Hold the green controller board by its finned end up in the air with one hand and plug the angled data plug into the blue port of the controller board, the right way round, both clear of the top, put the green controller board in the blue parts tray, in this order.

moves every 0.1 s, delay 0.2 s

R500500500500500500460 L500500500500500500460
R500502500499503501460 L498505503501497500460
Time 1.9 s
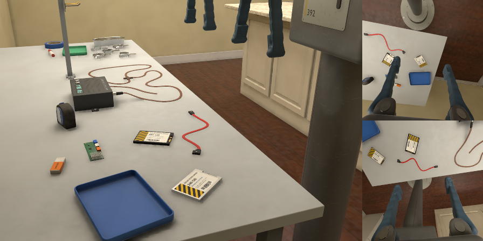C524 R512538495500600500468500595124e506486577 L537540426500600500533500406124e577490354

R499506500497507501460 L494513508501493499460
R498512500495512502460 L489525514502488499500
R497518500493517503460 L483534520503484498500
R497521500492520503460 L481541524504480498460
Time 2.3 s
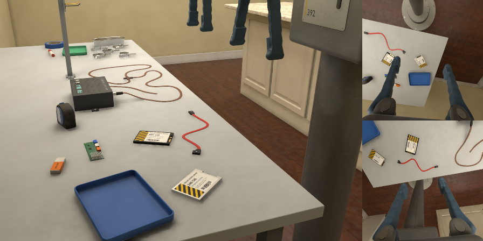C524 R512539495499600498471501596077e507487578 L536542427501600501537501407123e576491355

R497522499491522503460 L479545526505478498460
R496523500490523502483 L479546527505478498460
R496523500490523502500 L479547527505478498470
R496523500489523502500 L478546527505478497500
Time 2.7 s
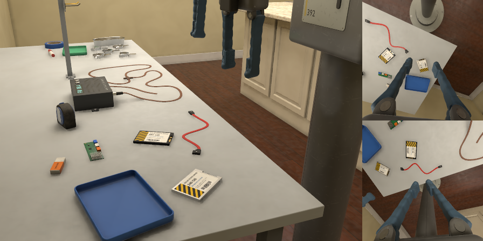C524 R511546495495599491492509599018e507493582 L530554435503600505555503417046e569499358

R497523500489523501500 L479546527505477497500
R497523500488523500500 L478546527504477496500
R497523500488522500500 L479546527504477496500e484542519
R496521500489521500500 L478547527504478496500
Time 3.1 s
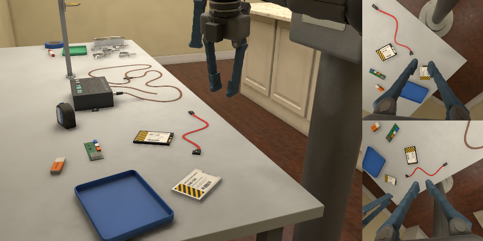C524 R510553495489598481517520596018e508502588 L523569443505599511574504433029e562510363

R497520500490519499500 L479549527504478496500
R498517499491516499500 L480550525504480496500
R498513500492513499500 L483550521503482497500
R499509500495509500500 L488547515502487498500
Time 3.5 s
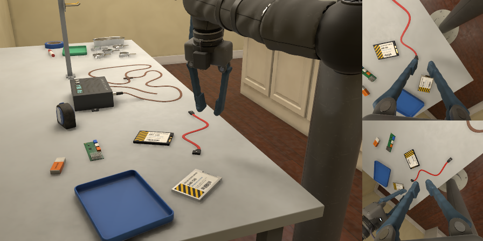C524 R509560495485595473538531587018e511511594 L517584452507598516588502453029e557523370

R499505500497505500500 L493543509501492499500
L496536505501496500500
L499529502
R500500500 L500519501
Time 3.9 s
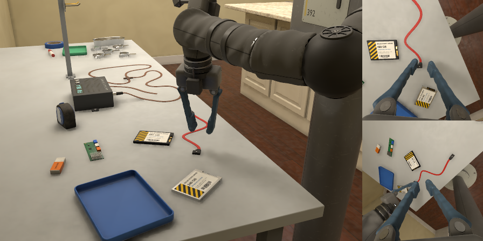C524 R509563495482593469547536581018e513515597 L513598457508598519594499466029e555534375

L500511500
hold
hold
hold
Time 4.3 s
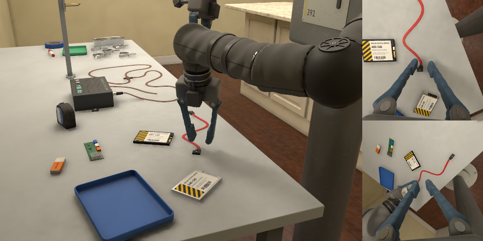C524 R509563495482593469547536581018e513515597 L513605457507598520594500467029e556538376

hold
L499505500
L498510499
L497514499
L498514500e502510504
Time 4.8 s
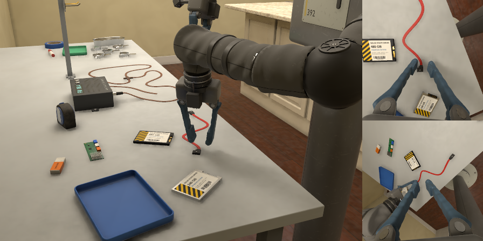C524 R509563495482593469547536581018e513515597 L513605457507598520594500467029e557538376

L499512500
L500509500
L500506500
hold
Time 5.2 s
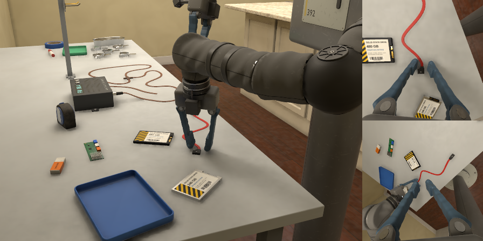C524 R509563495482593469547536581018e513515597 L512610457507598520594500466029e557541377

hold
L500501500
L500500499
L500501499
L500502499500500500490
L500503499500500500480
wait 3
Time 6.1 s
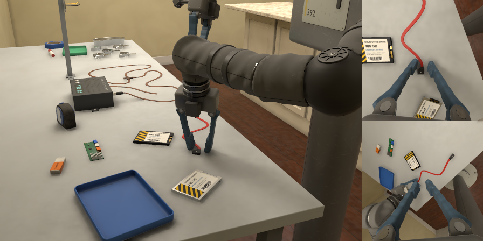C524 R509563495482593469547536581018e513515597 L512610457507598520594500466029e557542377

hold
hold
L500501500500500500495
hold
hold
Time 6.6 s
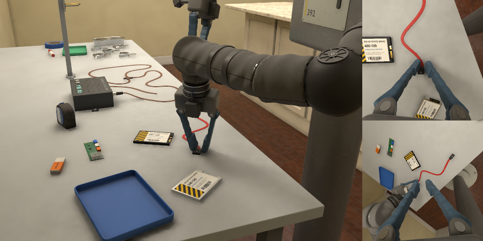C524 R509563495482593469547536581018e513515597 L512611457507598520594500466013e557542377

R500501498 L498491501502497499500
R500501496499500500500 L497481501503493497500
R500502492499500501500 L494471501506488495500
R501503489498500501500 L492467501508484493500
R501504485498500501500 L490470501510482492500
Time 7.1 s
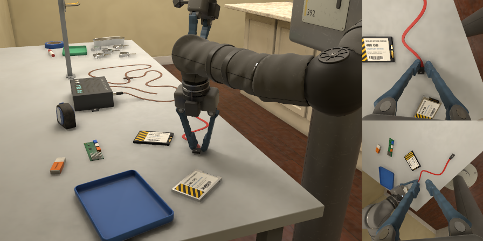C524 R509563494482593469547536581018e513515597 L512609457507597521595500469013e557541377

R502505482497500501500 L490475501510481491500
R501506480497500502500 L490480501510481490500
R501507478496500502500 L490483501510480489500
R501507476496500502500 L490486501510480488500
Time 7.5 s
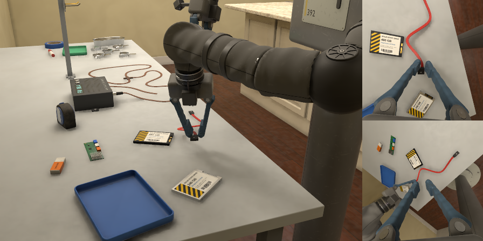C524 R509564489481592467546538580018e511517593 L509598457511594533599493489013e559540375

R501507475496500502500 L490488501510481488500
R502507475496500503500 L490488501509481487500
R502507475496500503500 L490489501509482487500e504512503
R502507475496500503500 L490489502509482486500
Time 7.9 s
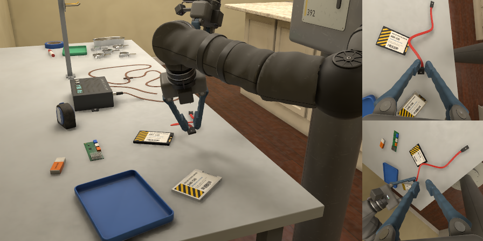C524 R509566482479591463545543578018e508520587 L505594457514588545598480508013e560543375

R501506475495500502500e495515481 L490490502509482486500
R501506475495500502500 L490490501509482485500
R502507475495500502500 L490491501509483485500
R502507475496500502500 L490491501509484484500
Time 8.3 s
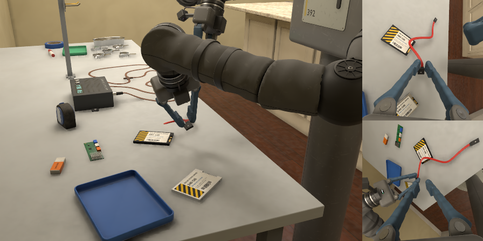C524 R510569474476588459544547576018e506524581 L502591458517581556590464524013e561546376

R501507475496500503500 L490491501508484484500
R501507476496500503500 L490490501508485483500
R500508476496500502500 L489490501508485483500
R499509476496500502500 L489490501508486482500
